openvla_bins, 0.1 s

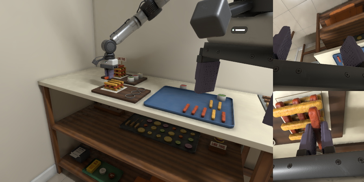R -165 -93 968, -3 94 35, -88 -19 44, 13. L 140 7 225, -4 94 35, -44 -33 84, 94. Base. Camera 346, 4 -94 -35

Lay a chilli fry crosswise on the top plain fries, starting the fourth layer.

128 131 129 128 128 129 28 128 128 128 128 128 128 255 128 128 128
